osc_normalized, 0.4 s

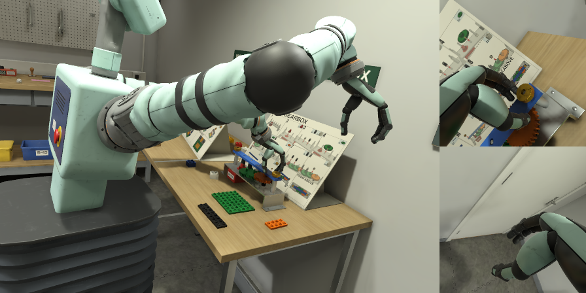R 451 -456 343, 0 0 -100, 51 -86 0, 46, tips 13 10 105, 20 68 106, 5 69 106. L 545 -149 120, 1 0 -100, -96 28 -1, 32, tips 12 -17 104, 20 -63 106, 5 -61 105. Base. Camera -141 -779 466, 56 77 -30, 82 -55 13

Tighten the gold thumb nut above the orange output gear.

[-0.002, -0.014, -0.005, 0.000, 0.000, 0.000, -0.14, 0.000, 0.000, 0.000, 0.000, 0.000, 0.000, 0.000, 0.000, 0.000, -0.076, -0.196, 0.001, 0.000, 0.000, 0.000, 0.25, 0.000, 0.000, 0.000, 0.001, 0.012, -0.002, 0.000, 0.000, 0.000, 0.002, 0.003, 0.001]
